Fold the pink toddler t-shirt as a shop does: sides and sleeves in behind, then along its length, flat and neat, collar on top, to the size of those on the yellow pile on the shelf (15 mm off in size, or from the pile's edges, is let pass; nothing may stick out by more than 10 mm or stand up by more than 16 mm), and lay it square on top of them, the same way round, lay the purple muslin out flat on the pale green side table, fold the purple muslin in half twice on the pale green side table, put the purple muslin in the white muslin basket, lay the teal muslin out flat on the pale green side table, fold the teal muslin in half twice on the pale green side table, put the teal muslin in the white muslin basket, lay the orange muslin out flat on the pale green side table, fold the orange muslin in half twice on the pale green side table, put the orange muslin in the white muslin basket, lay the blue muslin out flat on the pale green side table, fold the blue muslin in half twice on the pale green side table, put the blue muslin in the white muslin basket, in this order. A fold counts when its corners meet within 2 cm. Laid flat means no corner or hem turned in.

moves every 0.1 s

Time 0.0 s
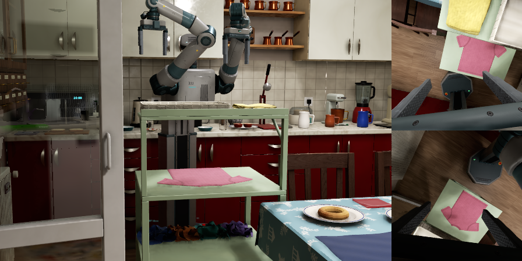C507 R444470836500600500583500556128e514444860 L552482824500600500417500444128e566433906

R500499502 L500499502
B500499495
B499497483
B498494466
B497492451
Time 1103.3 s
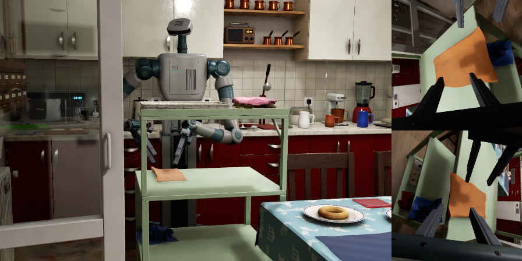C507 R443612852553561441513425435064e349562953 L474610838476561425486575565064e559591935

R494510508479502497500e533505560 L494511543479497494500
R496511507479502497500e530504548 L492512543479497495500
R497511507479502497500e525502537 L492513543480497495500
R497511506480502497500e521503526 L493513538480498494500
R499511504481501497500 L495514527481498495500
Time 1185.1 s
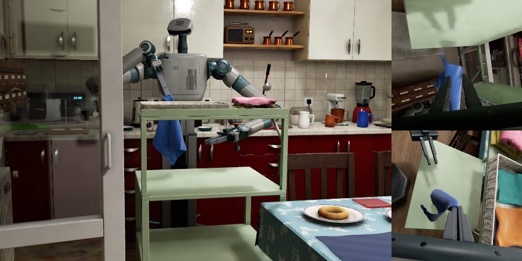C507 R465523806540589477519467407002e369510839 L516586834424516437564500423026e622553939

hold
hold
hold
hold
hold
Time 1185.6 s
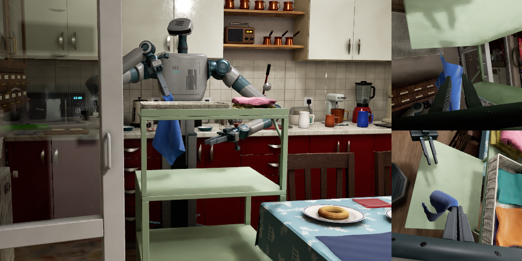C507 R465523806540589477519467407002e369510839 L516586834424516437564500423026e622553939

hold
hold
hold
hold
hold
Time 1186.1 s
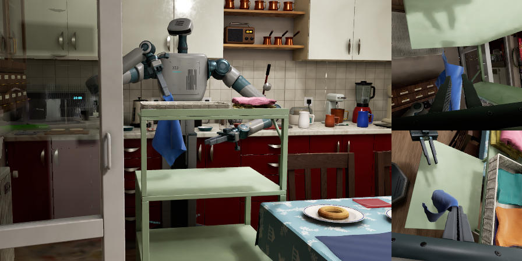C507 R465523806540589477519467407002e369510839 L516586834424516437564500423026e622553939

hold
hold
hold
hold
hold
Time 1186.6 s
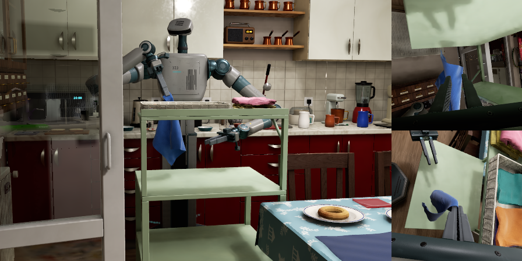C507 R465523806540589477519467407002e369510839 L516586834424516437564500423026e622553939

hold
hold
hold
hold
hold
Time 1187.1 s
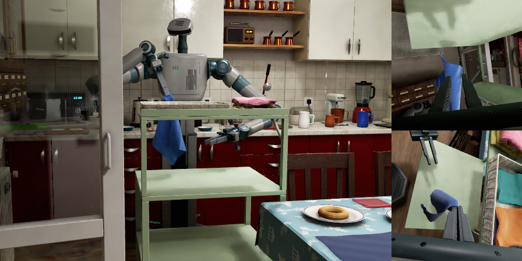C507 R465523806540589477519467407002e369510839 L516586834424516437564500423026e622553939

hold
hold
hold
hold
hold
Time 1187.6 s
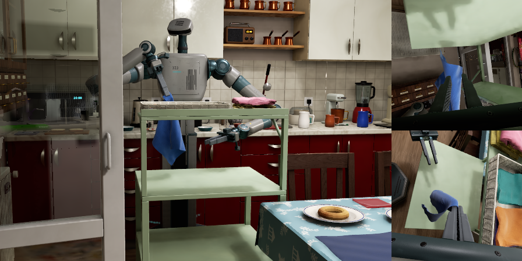C507 R465523806540589477519467407002e369510839 L516586834424516437564500423026e622553939

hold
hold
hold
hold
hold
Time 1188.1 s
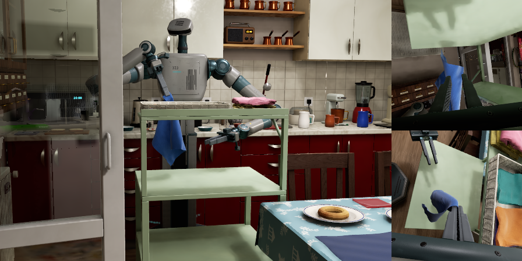C507 R465523806540589477519467407002e369510839 L516586834424516437564500423026e622553939

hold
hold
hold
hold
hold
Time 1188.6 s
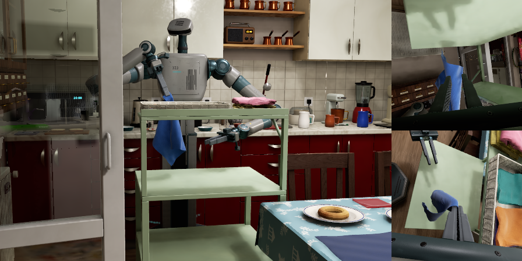C507 R465523806540589477519467407002e369510839 L516586834424516437564500423026e622553939

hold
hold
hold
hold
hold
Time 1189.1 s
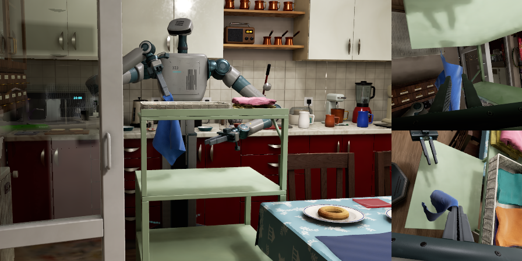C507 R465523806540589477519467407002e369510839 L516586834424516437564500423026e622553939

L486495503
L471490505
L458486506500499500500
L454485507
L454485507500499501500
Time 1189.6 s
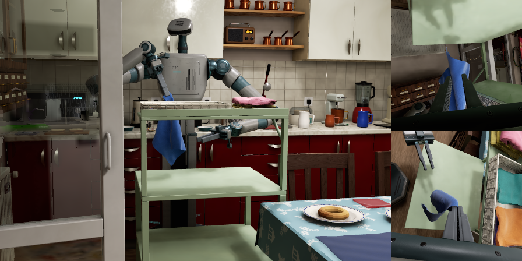C507 R465523806540589477519467407002e370510839 L504583836425515436565500424026e619556934

L454485507499499501500
L454485507e477518479
L454485507499498500500e475518479
L458486505e474518480
L462487502499498501500e474517482
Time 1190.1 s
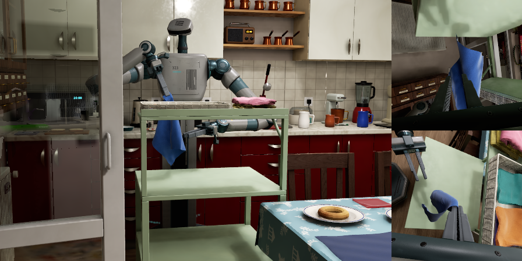C507 R465523806540589477519467407002e370510839 L486577838426514434566500425026e610562926

R500499501 L465488500499498502500e474517483
L467488499499498502500e473517484
L468488499499498502500
L468488498499498501500
L471492494499499501500
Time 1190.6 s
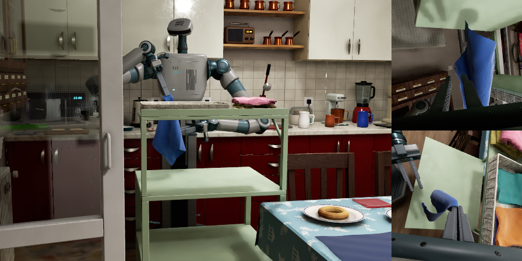C507 R465523806540589477519467407002e370510839 L473573837428512432569500427026e599569920

L474496488
L477500483
L479501482
L486500487
hold
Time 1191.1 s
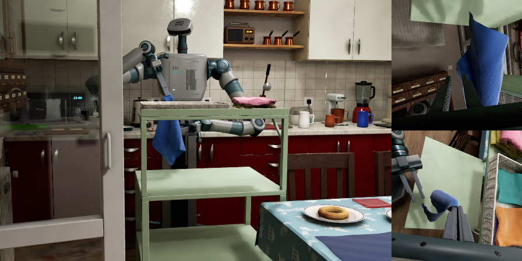C507 R465523806540589477519467407002e370510839 L464573831428511432569500427026e590572913

L498500499
hold
hold
hold
hold
hold
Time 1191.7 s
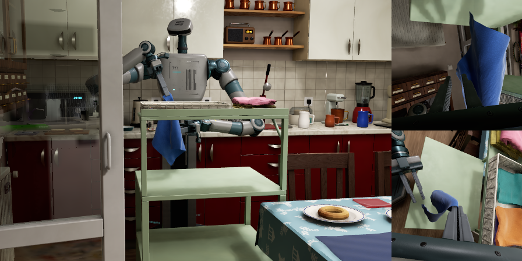C507 R465523806540589477519467407002e370510839 L464573830428511432569500427026e589572912

L501499501
hold
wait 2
L501499501
hold
L501499500
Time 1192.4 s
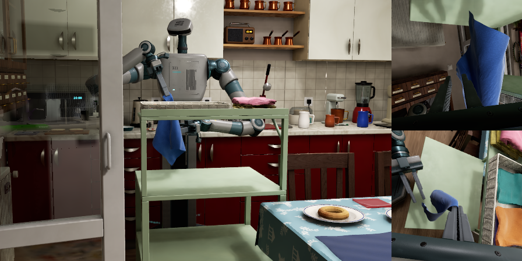C507 R465523806540589477519467407002e370510839 L464573830428511432569500427026e589572912

L501500497499499500500
L500501493
L497502491
L494501491
L492501492
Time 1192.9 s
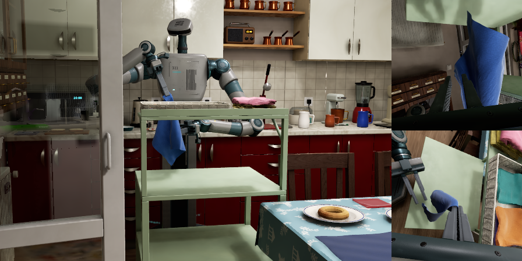C507 R465523806540589477519467407002e370510839 L463574828428510431569500428026e588572911

L492500493
L492500493
L493500493
L495500496
hold
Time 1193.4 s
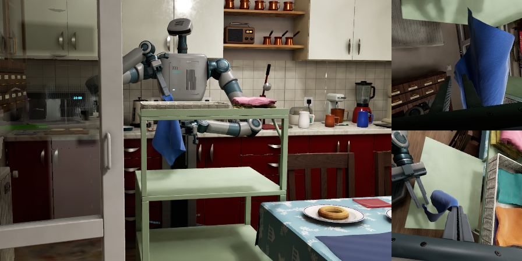C507 R465523806540589477519467407002e370510839 L460574824428510431569500428026e584573908

hold
hold
L499498500500500501492
L498498499
L498498499500500501492
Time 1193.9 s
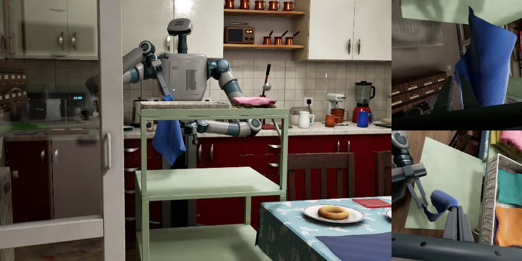C507 R465523806540589477519467407002e370510839 L459574824428510431569500428018e584573908

hold
L501498500500500500496
hold
L501499501500500500497
hold
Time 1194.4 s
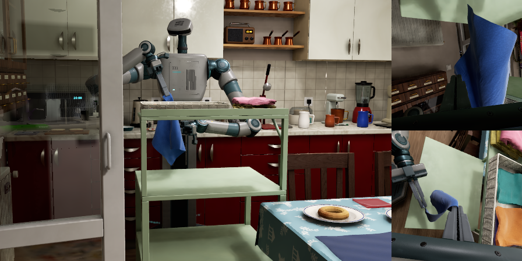C507 R465523806540589477519467407002e370510839 L459574824428510431569500428002e584573907

hold
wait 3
R500499501500500501500 L508496501503503496500
R499499501 L515493501507506492500
R498500500 L522491500509508488500
R498500500 L525492500511509487500
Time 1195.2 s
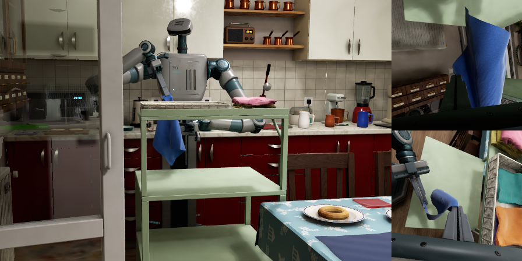C507 R465523806540589477519467407002e370510839 L462572823426518435566500425002e591563899

R497500500 L525493500511509486500
R497500501 L525492500511509486500
R496500501500500501500 L525491500511508486500
R495502500499500501500 L526490499510507486500
R494502499 L526489498509507486500e516417468
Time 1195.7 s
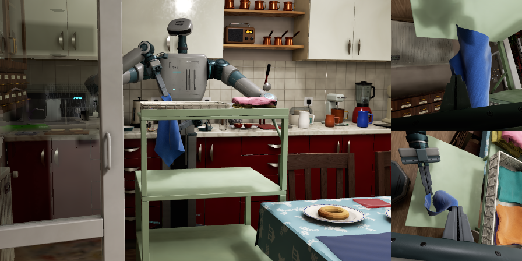C507 R463524806539589477519467407002e368510839 L472569823425540448557500418002e604532881

R494503499 L527489498509507486500
R494503499 L526489498508507486500
R494503499499500501500 L526489498508506486500
R494503499 L526489498508506486500
R494504499 L526488498508506486500
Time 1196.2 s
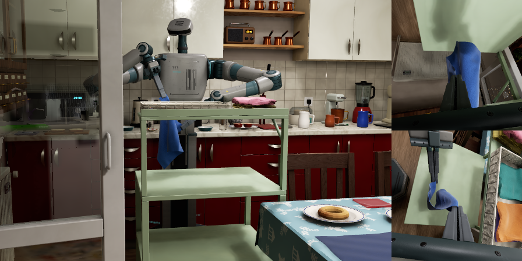C507 R461525805538589476520466408002e366511841 L482565822430559460549499413002e607499872

R494506499499501501500 L527487496505505485500
R494508499498501501500 L527486495500504484500
R494510499 L526486495497504483500
R495511498498500501500 L526486495495505482500
R495511498498500501500 L526485495495505482500
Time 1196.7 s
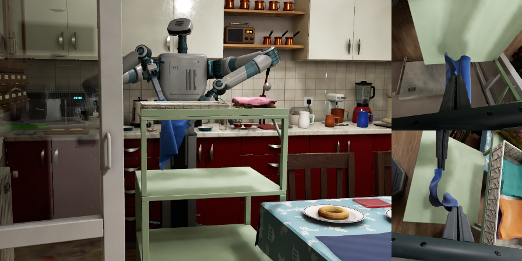C507 R458529803537589474519465408002e364512843 L493560819442573464543490410002e601468868

R495512498498500501500 L526485494494504483500e478445501
R495511498498501501500 L525485495494504483500e478450503
R495512499498501501500 L525485495494504483500e478454504
R495516498498501501500 L524485494495504483500e475455504
R496520498498501501500 L522485493495504484500e474457504
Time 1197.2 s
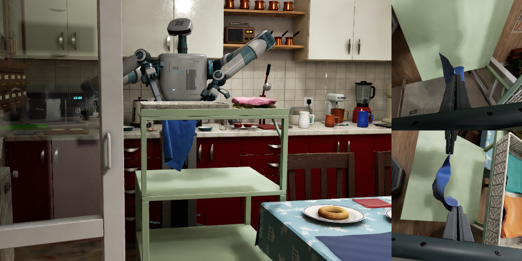C507 R456534802536589471519463409002e361515845 L503554816458582461533474409002e594448870

R497523497498500501500 L521485493495504484500
R497525497497500501500 L520485493495504485500
R497526497 L520485492495504485500
R497524498497501500500 L519486493495503486500
R498517499 L515489495496502489500
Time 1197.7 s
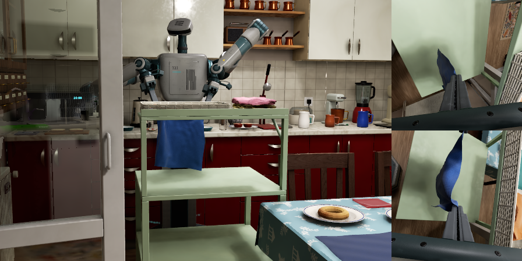C507 R454545800535588468519460410002e359520849 L511549813473586457521462410002e584433872

hold
hold
hold
hold
R501499501
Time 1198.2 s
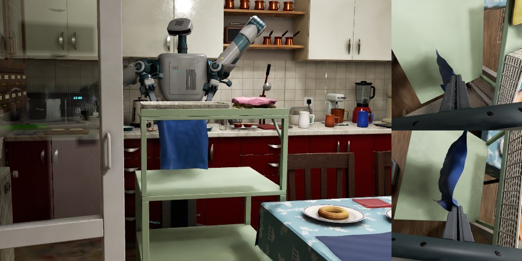C507 R454547800535588467518459411002e358521850 L513547812478587456518459411002e581430873

hold
hold
hold
hold
hold
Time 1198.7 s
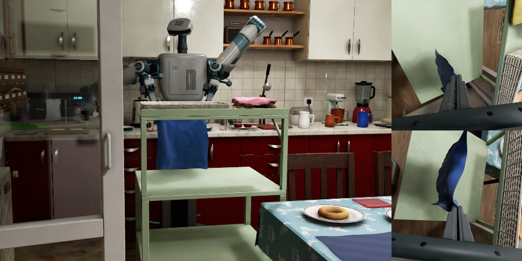C507 R454547800535588467518459411002e358521850 L513547812478587456518459411002e581430873

hold
hold
hold
hold
hold
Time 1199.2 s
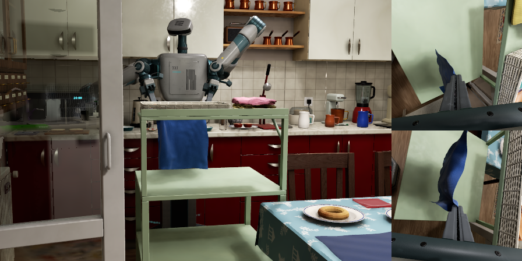C507 R454547800535588467518459411002e358521850 L513547812478587456518459411002e581430873

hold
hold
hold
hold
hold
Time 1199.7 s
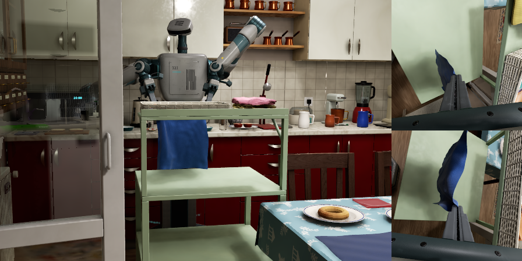C507 R454547800535588467518459411002e358521850 L513547812478587456518459411002e581430873

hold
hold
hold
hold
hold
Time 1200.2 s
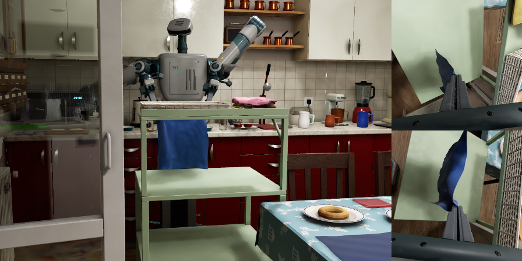C507 R454547800535588467518459411002e358521850 L513547812478587456518459411002e581430873

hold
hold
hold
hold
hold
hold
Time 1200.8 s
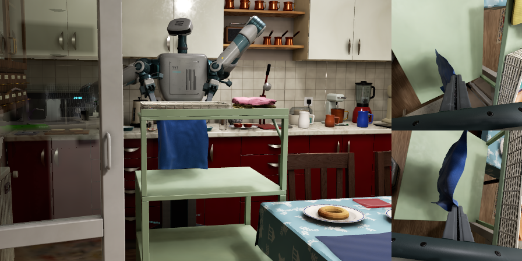C507 R454547800535588467518459411002e358521850 L513547812478587456518459411002e581430873

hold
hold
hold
R502500492495500499500 L503501493495501500500
R502501483490500499500 L505502484490501499500
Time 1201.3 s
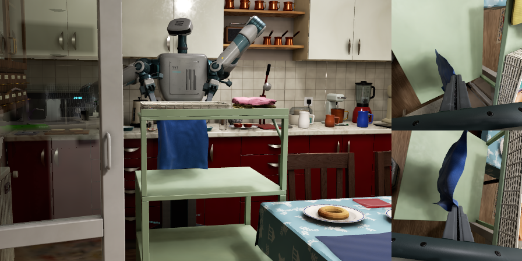C507 R454547800535587466518458411002e358521850 L513547812478587455518458411002e582430873

R503503475486500498500 L507504477486501499500
R503503473484500498500 L508503474484501498500
R503503472484500497500 L508503473483501498500
R503502472483500497500 L508502473483501499500
R502502472483500497500 L507502474483501499500
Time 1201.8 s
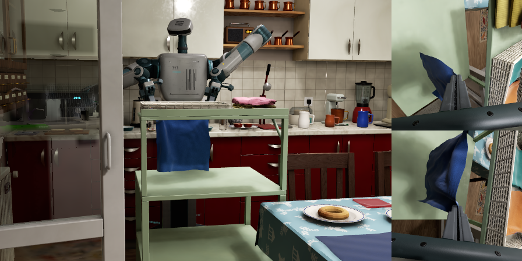C507 R455549788537578450517441421002e356525854 L516549801479576439515441421002e590443869

R502502474484500497500 L507502475484500499500
R502501482489501498500 L506501482488500499500
hold
hold
R501499501499500500500
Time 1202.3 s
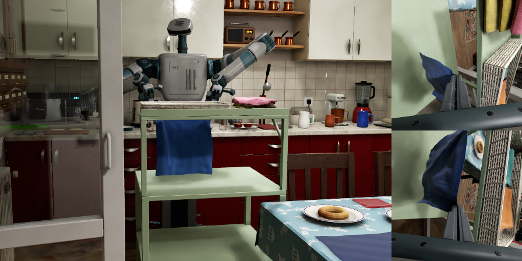C507 R455550781539569439515430430002e356529856 L517550794480567428514430430002e594453868

L500499502
hold
hold
hold
hold
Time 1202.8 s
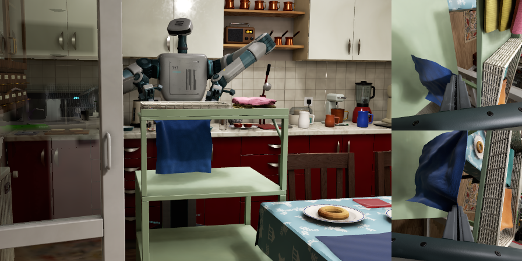C507 R455550781539569439515430430002e356529856 L517550794480567428514430430002e594453868

hold
hold
R500498501
hold
hold
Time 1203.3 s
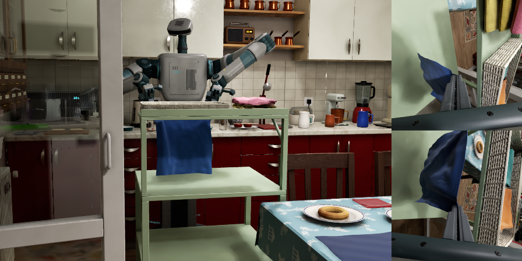C507 R455550781539569439515430430002e356529856 L517550794480567428514430430002e594453868

hold
hold
hold
hold
hold
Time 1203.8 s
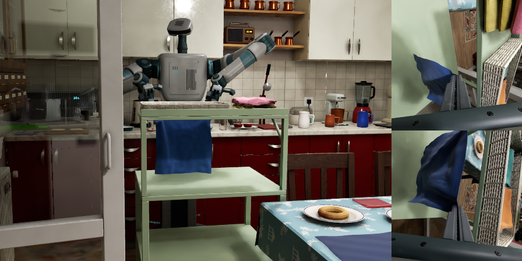C507 R455550781539569439515430430002e356529856 L517550794480567428514430430002e594453868

hold
hold
hold
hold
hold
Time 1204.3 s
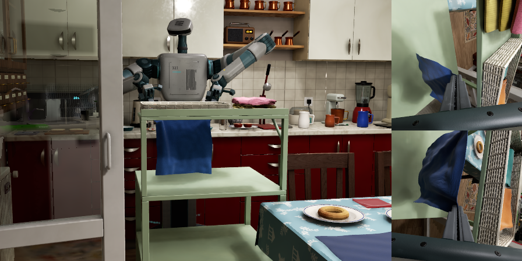C507 R455550781539569439515430430002e356529856 L517550794480567428514430430002e594453868

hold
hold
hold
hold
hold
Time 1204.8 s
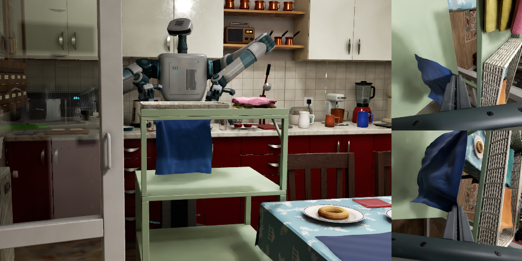C507 R455550781539569439515430430002e356529856 L517550794480567428514430430002e594453868

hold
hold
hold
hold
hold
